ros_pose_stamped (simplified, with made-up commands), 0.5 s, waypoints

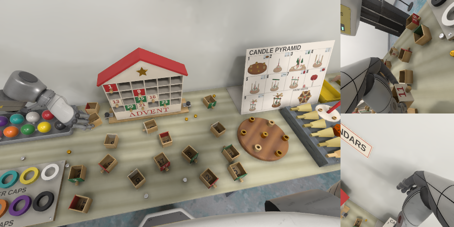R 579 -324 581, 0 0 -100, 100 0 0, 104, tips 9 -10 133, 25 112 135, 7 113 135, -11 113 131. L 560 246 99, 28 -46 -84, 86 51 1, 25, tips 14 -22 134, 16 -77 135, 7 -48 67, -11 -46 60. Base. Camera 129 -13 656, 59 -11 -80, -18 -98 0
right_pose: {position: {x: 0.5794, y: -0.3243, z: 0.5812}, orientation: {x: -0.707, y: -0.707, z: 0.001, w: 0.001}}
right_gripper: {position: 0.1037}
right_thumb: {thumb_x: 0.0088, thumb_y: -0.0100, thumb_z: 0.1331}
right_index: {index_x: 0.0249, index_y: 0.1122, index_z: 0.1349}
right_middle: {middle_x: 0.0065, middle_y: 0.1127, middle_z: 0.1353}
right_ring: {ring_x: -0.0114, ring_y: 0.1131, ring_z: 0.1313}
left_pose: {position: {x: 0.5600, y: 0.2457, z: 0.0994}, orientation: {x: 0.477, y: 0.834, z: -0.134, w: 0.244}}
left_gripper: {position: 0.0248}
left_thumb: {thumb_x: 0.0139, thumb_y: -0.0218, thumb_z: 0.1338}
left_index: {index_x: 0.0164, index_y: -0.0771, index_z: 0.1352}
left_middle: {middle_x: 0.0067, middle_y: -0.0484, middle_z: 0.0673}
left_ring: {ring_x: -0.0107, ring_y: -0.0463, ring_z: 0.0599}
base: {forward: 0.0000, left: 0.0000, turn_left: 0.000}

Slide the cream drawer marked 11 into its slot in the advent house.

right_pose: {position: {x: 0.5792, y: -0.3248, z: 0.5809}, orientation: {x: -0.707, y: -0.707, z: 0.000, w: 0.002}}
left_pose: {position: {x: 0.4806, y: 0.0745, z: 0.1481}, orientation: {x: 0.215, y: 0.945, z: -0.053, w: 0.241}}
left_gripper: {position: 0.0097}
left_thumb: {thumb_x: 0.0139, thumb_y: -0.0368, thumb_z: 0.1308}
left_index: {index_x: 0.0177, index_y: -0.0627, index_z: 0.1322}
left_middle: {middle_x: 0.0066, middle_y: -0.0484, middle_z: 0.0677}
left_ring: {ring_x: -0.0106, ring_y: -0.0455, ring_z: 0.0606}
